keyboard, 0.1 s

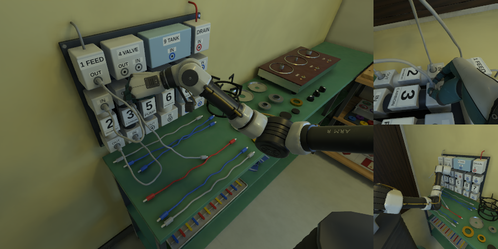R -181 394 555, -65 66 37, -71 -34 -62, 2, tips 19 34 124, 16 58 125, 7 45 63, -10 43 56, -22 42 51. Base. Camera 1481, 1 67 74, 100 -1 0

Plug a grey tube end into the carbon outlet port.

> d1 s1 x2 thumb -2 -9 7 index -2 9 7
